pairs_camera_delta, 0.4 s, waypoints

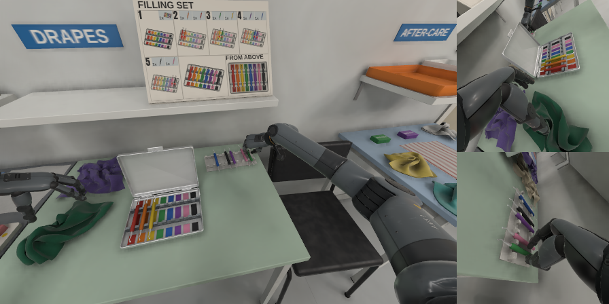R 105 -4 818, -8 38 92, -98 -20 -1, 3, tips 17 32 124, 25 60 125, 6 44 75, -13 40 66. L -484 153 472, 1 79 61, -73 43 -54, 94, tips 17 9 123, 29 -102 125, 6 -102 125, -18 -102 121. Base. Head -8 38. Camera 1322, 0 -79 -62

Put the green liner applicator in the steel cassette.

R: position x=+0 y=+8 z=+6 grip=-1 thumb thumb_x=+0 thumb_y=+0 thumb_z=+0 index index_x=+0 index_y=+0 index_z=+0 middle middle_x=+0 middle_y=+0 middle_z=-1 ring ring_x=+0 ring_y=+0 ring_z=+0 | L: grip=-1 thumb thumb_x=+0 thumb_y=+0 thumb_z=+0 index index_x=+0 index_y=+0 index_z=+0 middle middle_x=+0 middle_y=+0 middle_z=+0 ring ring_x=+0 ring_y=+0 ring_z=+0 | head pan=+0.0 tilt=-0.1
